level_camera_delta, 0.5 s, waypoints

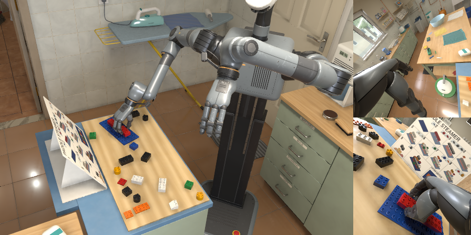R -210 1142 1339, 1 100 -1, -74 0 -67, 25, tips 18 25 123, 25 67 125, 6 67 124, -14 43 56. L 141 653 826, 0 100 0, 35 0 94, 96, tips 17 13 122, 29 -106 123, 6 -107 125, -18 -107 121. Camera 1191, 3 62 79, 100 -5 0

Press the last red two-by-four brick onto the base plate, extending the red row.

R499504501498500500485t504531489i499483495m500485494r500500500 L500500500
